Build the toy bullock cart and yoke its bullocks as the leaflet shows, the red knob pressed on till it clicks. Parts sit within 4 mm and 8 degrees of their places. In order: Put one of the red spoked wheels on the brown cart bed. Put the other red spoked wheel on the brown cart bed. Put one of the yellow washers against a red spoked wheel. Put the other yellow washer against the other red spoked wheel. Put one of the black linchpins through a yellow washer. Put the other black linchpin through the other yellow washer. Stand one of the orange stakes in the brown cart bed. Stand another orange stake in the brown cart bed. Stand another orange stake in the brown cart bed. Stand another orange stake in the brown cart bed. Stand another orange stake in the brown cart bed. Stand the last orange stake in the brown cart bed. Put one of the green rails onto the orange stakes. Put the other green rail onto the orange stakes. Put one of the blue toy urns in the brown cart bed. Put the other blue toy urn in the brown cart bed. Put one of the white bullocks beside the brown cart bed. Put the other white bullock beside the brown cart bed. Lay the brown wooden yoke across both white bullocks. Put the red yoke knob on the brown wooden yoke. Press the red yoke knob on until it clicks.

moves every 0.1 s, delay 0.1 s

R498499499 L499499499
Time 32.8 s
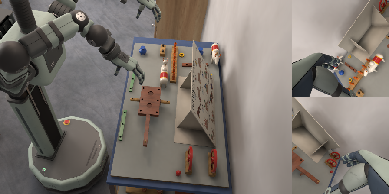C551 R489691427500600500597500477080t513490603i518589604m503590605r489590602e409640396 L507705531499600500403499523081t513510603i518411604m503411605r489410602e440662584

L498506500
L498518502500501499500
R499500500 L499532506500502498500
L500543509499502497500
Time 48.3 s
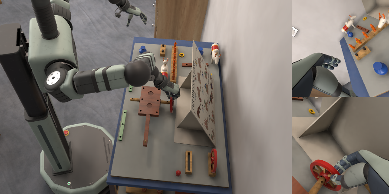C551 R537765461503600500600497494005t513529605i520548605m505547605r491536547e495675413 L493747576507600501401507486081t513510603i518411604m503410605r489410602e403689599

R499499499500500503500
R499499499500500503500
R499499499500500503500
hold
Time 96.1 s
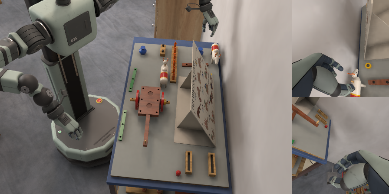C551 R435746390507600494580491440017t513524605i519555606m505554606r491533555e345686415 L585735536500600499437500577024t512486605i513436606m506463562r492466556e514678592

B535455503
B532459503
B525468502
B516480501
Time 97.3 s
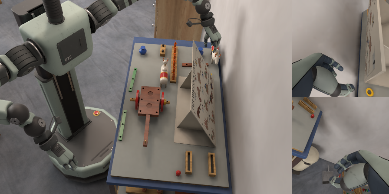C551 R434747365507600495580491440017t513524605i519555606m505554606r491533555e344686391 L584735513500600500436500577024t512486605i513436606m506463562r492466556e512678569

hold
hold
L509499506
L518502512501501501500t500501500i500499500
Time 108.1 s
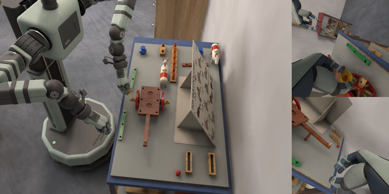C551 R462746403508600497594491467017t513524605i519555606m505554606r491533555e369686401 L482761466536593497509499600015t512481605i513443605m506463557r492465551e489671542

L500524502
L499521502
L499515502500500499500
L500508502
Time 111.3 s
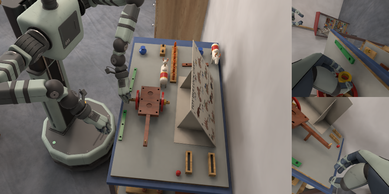C551 R462746403508600497594491467017t513524605i519555606m505554606r491533555e369686401 L483777467536593497510499599015t512481605i512442605m505463560r492466554e492682539

L499499501500500498500
hold
L499500501500500498500
L499500501500500498500
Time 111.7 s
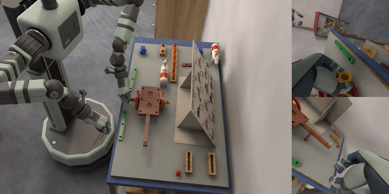C551 R462746403508600497594491466017t513524605i519555606m505554606r491533555e369686401 L483777467538592497510499599015t512481605i512442605m505463560r492466554e492681538

L499500501500500498500
L500499501499500498500
L500499501499500498500
L499499501500500498500
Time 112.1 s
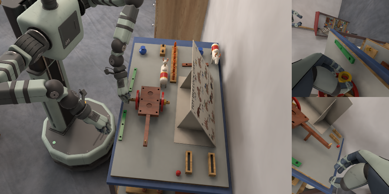C551 R462746403508600497594491466017t513524605i519555606m505554606r491533555e369686401 L483777467541591497510499599015t512481605i512442605m505463560r492466554e491681537

L499500501500500498500
L499499501500500498500
L499500502500500498500
L499499501499500498500
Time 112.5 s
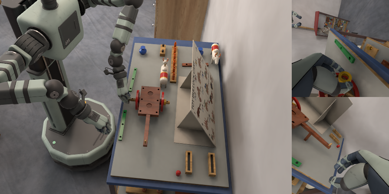C551 R462746403508600497594491467017t513524605i519555606m505554606r491533555e369686401 L483777467544590497510499599015t512481605i512442605m505463560r492466554e490681536

L499500501499500498500
L499499501500500498500
L499499501500500498500
L499499501500500498500
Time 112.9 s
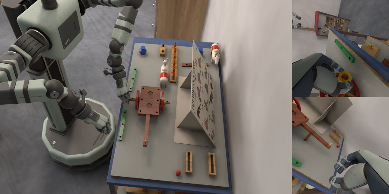C551 R462746403508600497594491467017t513524605i519555606m505554606r491533555e369686401 L483777467546589496510499599015t512481605i512442605m505463560r492466554e490681535

L499500502500500498500
L499500501500500498500
L499499501500500498500
L499499501499500498500
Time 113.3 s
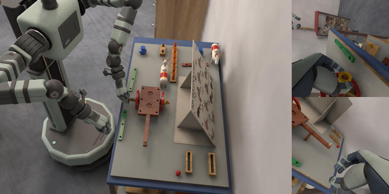C551 R462746403508600497594491466017t513524605i519555606m505554606r491533555e369686401 L483777467548587496510498599015t512481605i512442605m505463560r492466554e489681534

L499499501499500498500
L499500501500500498500
L499500501500500498500
L499499501500500498500
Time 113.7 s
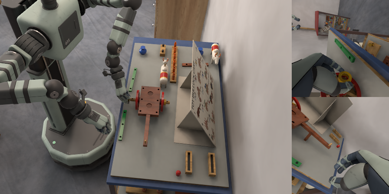C551 R462746403508600497594491467017t513524605i519555606m505554606r491533555e369686401 L483777467551586496510499599015t512481605i512442605m505463560r492466554e489681533

L499499502500500497500
hold
L500500501499500498500
L501500501
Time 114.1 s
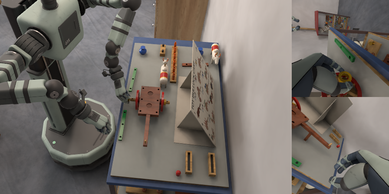C551 R462746403508600497594491467017t513524605i519555606m505554606r491533555e369686401 L483777467554584495510499599015t512481605i512442605m505463560r492466554e488681532

L502500501500500499500
L505499501
L506499500500500499500
L507499501
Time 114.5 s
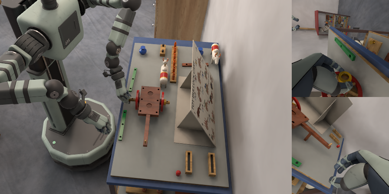C551 R462746403508600497594491467017t513524605i519555606m505554606r491533555e369686401 L484777467555584495510499599015t512481605i512442605m505463560r492466554e488681532

L506499501
hold
hold
hold
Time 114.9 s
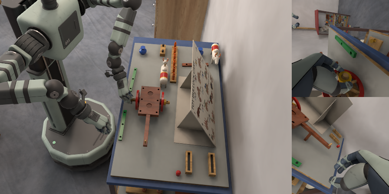C551 R462746403508600497594491467017t513524605i519555606m505554606r491533555e369686401 L486777466555584495510499599015t512481605i512442605m505463560r492466554e489681533

L503499501
L507499500
L511499500
L510499500
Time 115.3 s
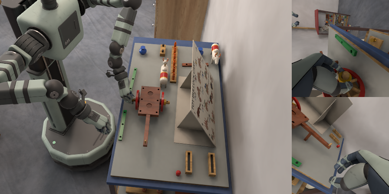C551 R462746403508600497594491466017t513524605i519555606m505554606r491533555e369686401 L489777466555584495510499599015t512481605i512442605m505463560r492466554e489681534

L506499501
hold
hold
hold
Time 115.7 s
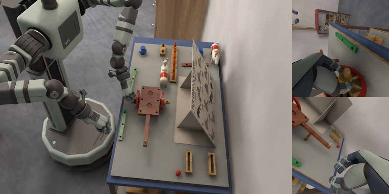C551 R462746403508600497594491467017t513524605i519555606m505554606r491533555e369686401 L490777466555584495510499599015t512481605i513442605m505463560r492466554e489681534

Lt500498500i500503500
Lt500499500i500501500
Lt500501500i500499500
hold
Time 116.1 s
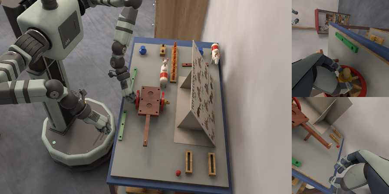C551 R462746403508600497594491466017t513524605i519555606m505554606r491533555e369686401 L490777466555584495510499599016t513481605i513442606m505463560r492466554e489681534

Lt500501500i500499500
Lt500501500i500499500
Lt500503500i500497500
Lt500504500i500495500m500500501
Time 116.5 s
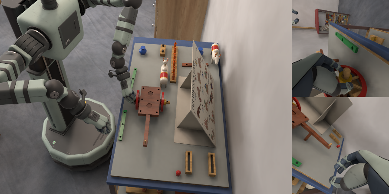C551 R462746403508600497594491467017t513524605i519555606m505554606r491533555e369686401 L490777466555584495510499599019t512483605i513440606m505463560r492466554e489681534

Lt500503500r500500501
Lm500500502r500500502
hold
Lr500500502
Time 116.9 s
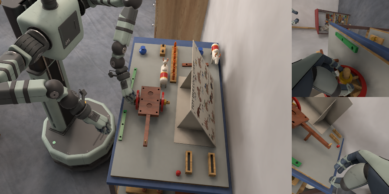C551 R462746403508600497594491467017t513524605i519555606m505554606r491533555e369686401 L490777466555584495510499599023t512485605i513436606m505463562r492466555e489681534

hold
hold
hold
L499489503500499500500
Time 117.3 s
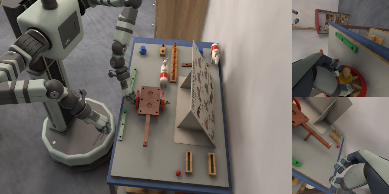C551 R462746403508600497594491467017t513524605i519555606m505554606r491533555e369686401 L490777466555584495510499599024t512486605i513436606m505463562r492466556e489681534

L497479508500498501500e499486508
L491473520500494504500e500480515
L486475533500489507500r500500499
L488482543499485509500
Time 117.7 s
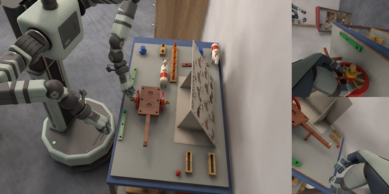C551 R462746403508600497594491467017t513524605i519555606m505554606r491533555e369686401 L488768473551586500502499600024t512486605i513436606m505463562r492466556e489673540

L494490547499484510500
L506495548499484510500
L518498547499484510500
L529499545498484509500e511503555
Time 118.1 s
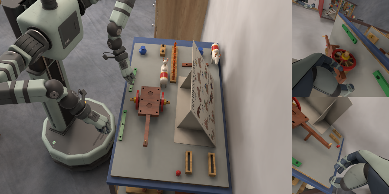C551 R462746403508600497594491467017t513524605i519555606m505554606r491533555e369686401 L489765493537592509479499598024t512486605i513436606m505463562r492466556e492668554

L537499541497485508500e509508560
L540499539497486508500e504509559
L538499535498487507500e500508550
L529499528498490506500
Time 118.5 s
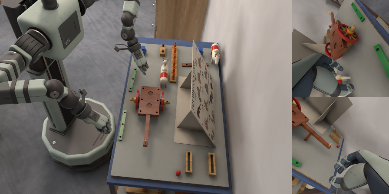C551 R462746403508600497594491467017t513524605i519555606m505554606r491533555e368686401 L505765508524596512460499591024t512486605i513436606m505463562r492466556e495672577

L521500520498493504500
L512499511499496502500
L504499505
hold
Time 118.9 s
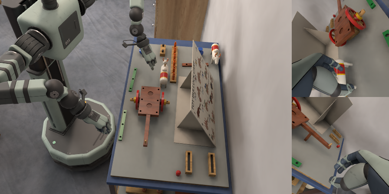C551 R462746403508600497594491467017t513524605i519555606m505554606r491533555e368686401 L511765513519597512454498589024t512486605i513436606m505463562r492466556e494673585

hold
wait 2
L499500501i500499500m500500501
Lt500506501i501493501m500499510
Lt500515501i503484501m499489529
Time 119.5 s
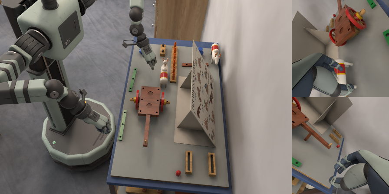C551 R462746403508600497594491467017t513524605i519555606m505554606r491533555e368686401 L511765513519597512454498589026t512487605i513434606m505464564r492466556e494673585

Lt500521499i504482500m499463540
Lt500519497i505483497m500451532
Li505490498m501462515
Lm502478502
